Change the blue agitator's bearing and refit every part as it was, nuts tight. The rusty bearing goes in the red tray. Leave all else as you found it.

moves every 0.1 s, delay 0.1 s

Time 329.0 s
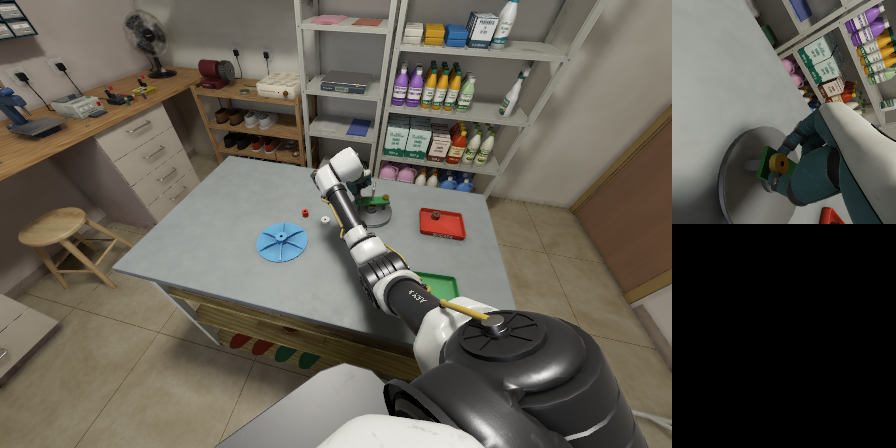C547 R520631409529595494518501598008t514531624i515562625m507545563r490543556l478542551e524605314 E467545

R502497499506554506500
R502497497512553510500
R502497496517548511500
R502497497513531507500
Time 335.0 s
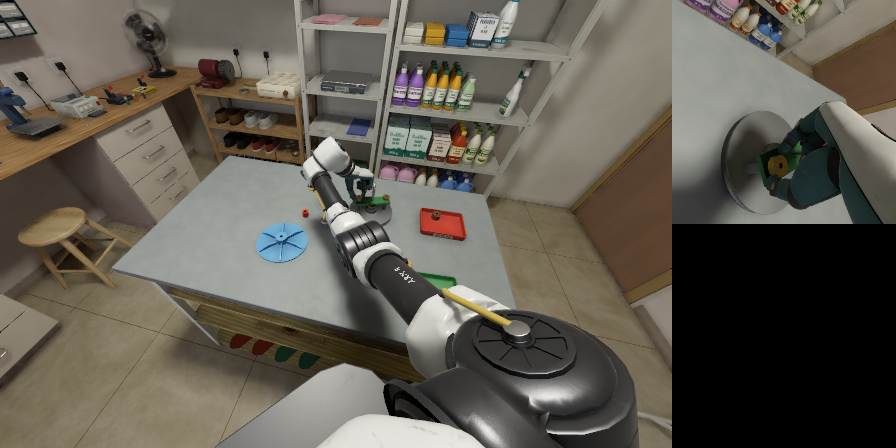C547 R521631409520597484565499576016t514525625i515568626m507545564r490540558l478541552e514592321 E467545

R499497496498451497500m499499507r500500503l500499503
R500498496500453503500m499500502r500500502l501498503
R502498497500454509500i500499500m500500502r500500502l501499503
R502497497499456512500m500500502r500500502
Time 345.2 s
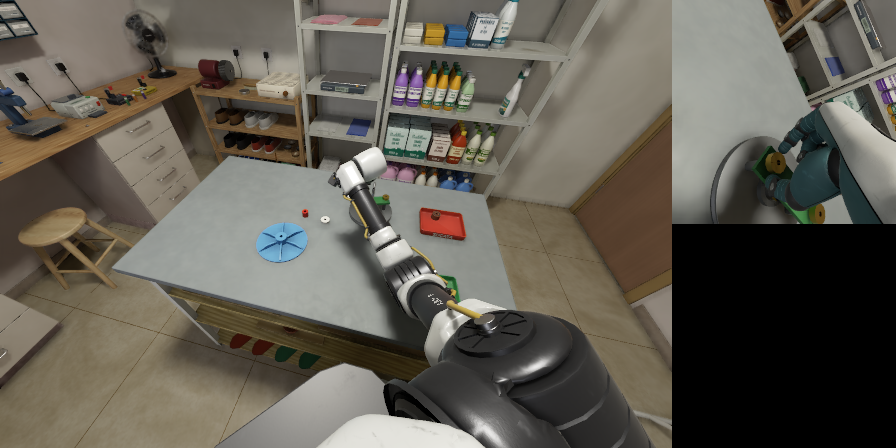C547 R520630409517598505465501594015t515526624i515568625m507544571r490541562l479539557e543608312 E467545

R502498500492456510500r500500502
R501497500493456507500m500500502r500500502l500500501
R499498499496459504500m500500502r500500502
R499498499499462502500
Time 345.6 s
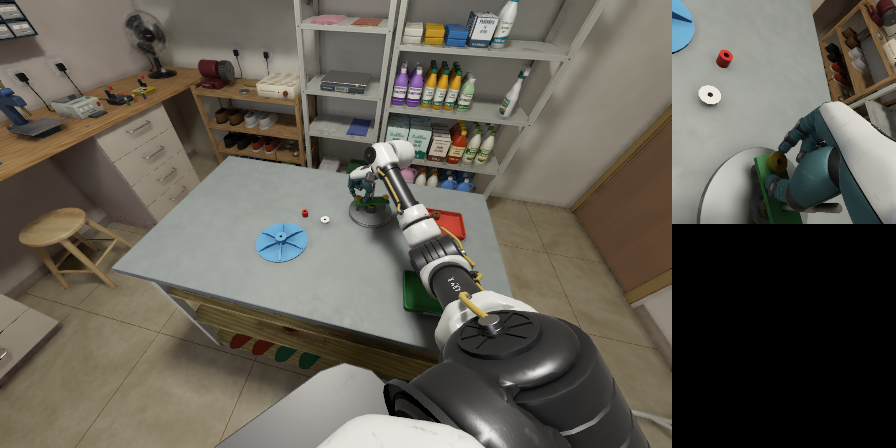C547 R520630409502600501418501558016t515525624i515569625m506544573r490541564l478539559e551597319 E467545

R499498498500475501500r500499501
R499497497500489500500
hold
hold
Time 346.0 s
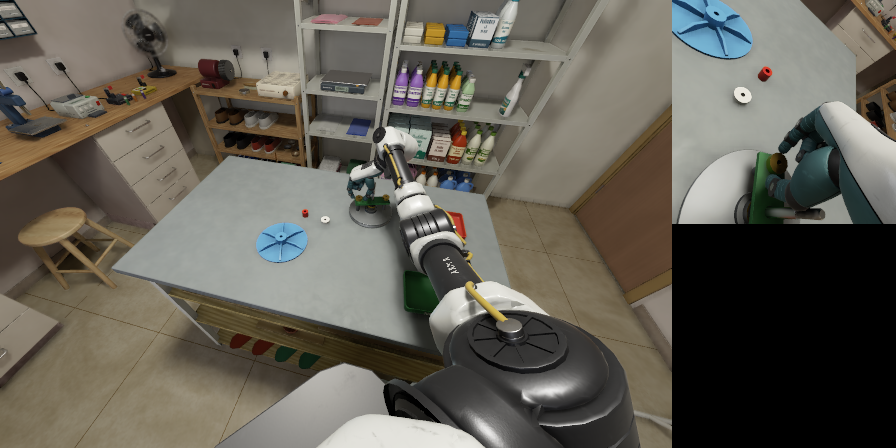C547 R520631409500600500403500525016t515525624i515569625m506544574r490540566l478539559e546587326 E467545

hold
hold
hold
hold
hold
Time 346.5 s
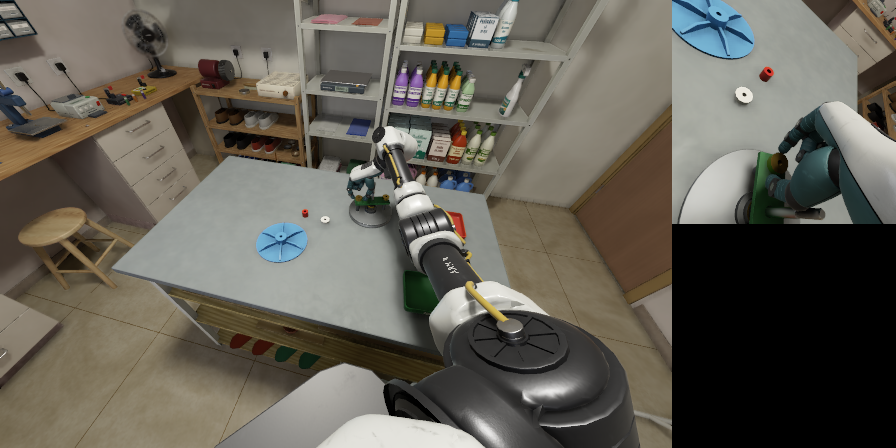C547 R520630409500600500403500524016t515525624i515569625m506544574r490540566l478539559e545587327 E467545

R499498498500504500500t500504500i500495500
R499499498500510500500
R500499498501521500500t500504500i500495500
R501498498501531500500t500499500i500495500
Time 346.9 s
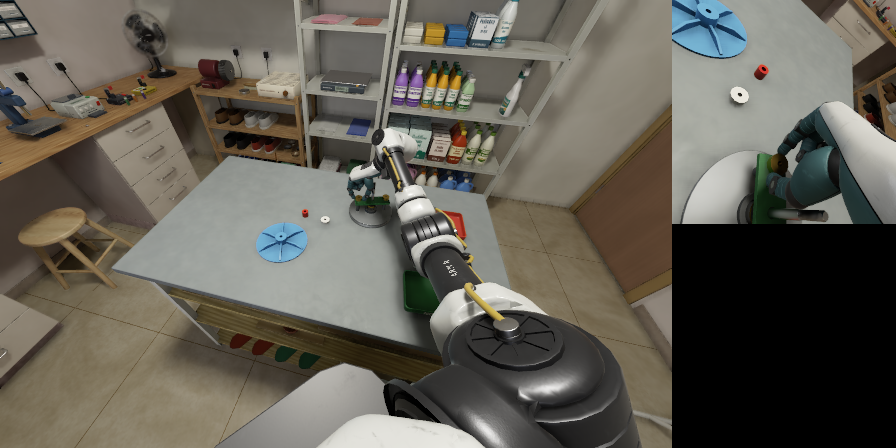C547 R520631409501600500406501533011t515528624i516565625m506544574r490540566l478539559e547589325 E467545

R500498497503539498500t500499500i500499500
R498498497505543496500t501506499i501493498m500500499l501500500
R497499497506543493500t501513497i502487496m500500497r500500497l501501498
R497498498507541490500t502517495i503482494
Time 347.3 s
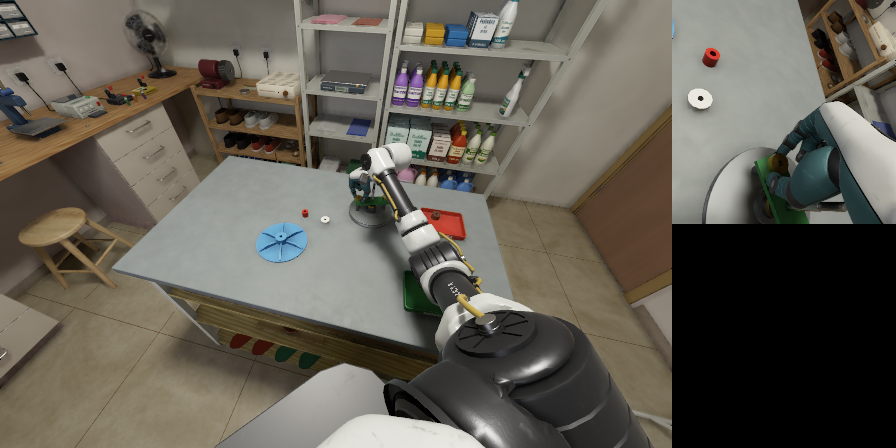C547 R520631409505600503436501577009t515529624i516564626m506544574r490540566l479539559e552601316 E467545

R497498498506540487500i502483494m500500497r500500497l501500497
R497499499504541486500t501516495i502482494m500500497r500500497l500500498
R497499500502542486500m500500497r500500497l500500498
R498498500500545489500m500500497r500500497l500500498
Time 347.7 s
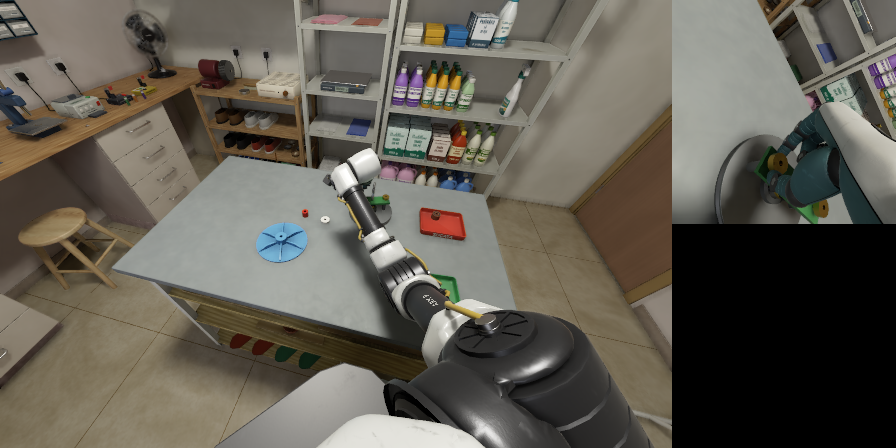C547 R520631409523597502489500599008t515531624i515563625m506544570r490540562l479540556e537609311 E467545

R499498500499548494500
R501498500500551499500m500500497r500501497l500501498
R502497499503553504500
R503497497509552508500m500500497l500501498
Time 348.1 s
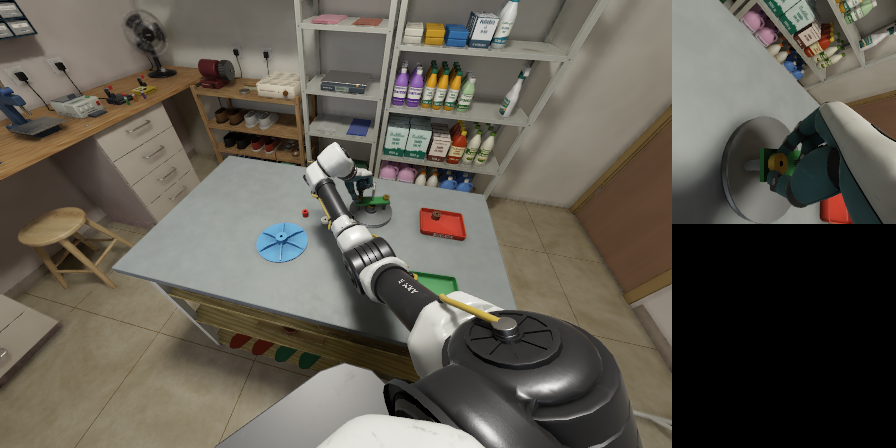C547 R520631409524596485553500585008t515531624i515563625m506544566r490540559l479540553e518600317 E467545

R503497496515551511500m500500497r499501498l500501498
R503497495515539510500
R502497496508520505500
R500497497502506501500m500501499r500502499
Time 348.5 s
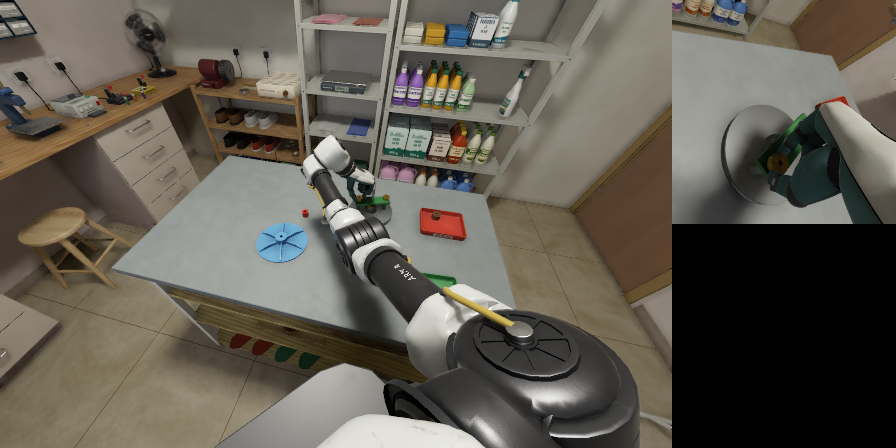C547 R521631408503600493592500539008t516531624i515563625m506544563r490541556l478542551e513590322 E467545

R500497498500501500500
hold
R500498498500499500500t500512497i502487496
R500498499498496499500t500504499i501496499
R499497500496490498500t500499500i500501500r500499500
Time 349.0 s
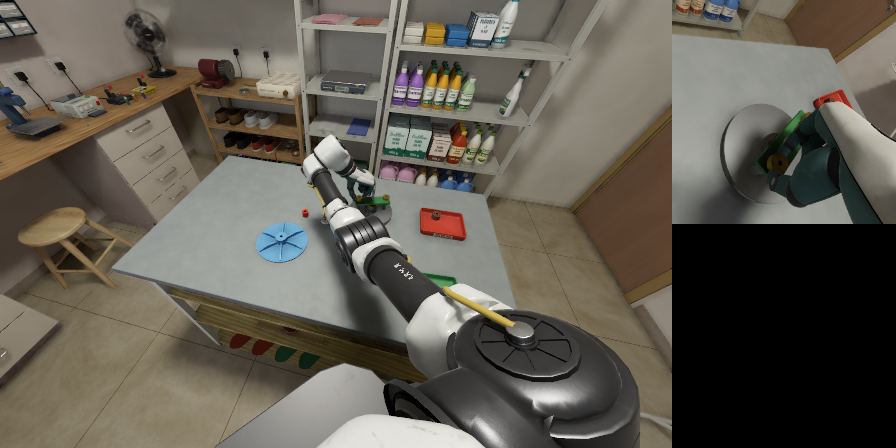C547 R521631408503600494593500537008t516530624i515563626m506545562r490543556l478542551e513590323 E467545

R498497500491479495500t500497500i500503500
R498498501488468492500t500496500i500504500
R497498500489458490500
R497498499492453491500i500503500m500499504r500499502l500499502
